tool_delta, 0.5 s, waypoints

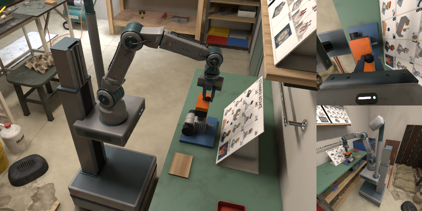R 239 760 981, 0 100 0, 92 0 -38, 26. Base. Camera 987, 0 63 77, 100 0 0

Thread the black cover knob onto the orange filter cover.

R500500501501500634494 B500500500
